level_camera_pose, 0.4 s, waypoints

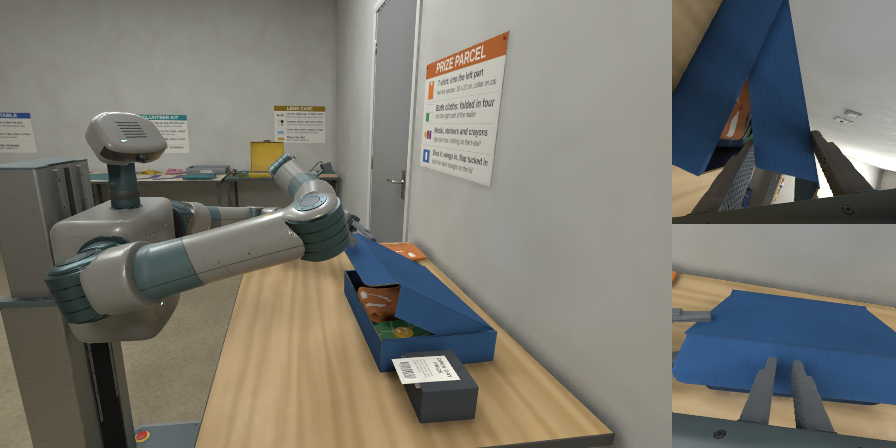R 46 305 969, 67 74 9, 14 0 -99, 21. L 99 385 1128, 48 20 -85, 48 -88 7, 71. Base. Camera 1302, 0 26 97, 100 -1 0
R512576492567574509514500401021 L525596532548520415548412507071 B500500500

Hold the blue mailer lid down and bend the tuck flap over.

R513581488566575511517500401021 L525596532548520415548413507082
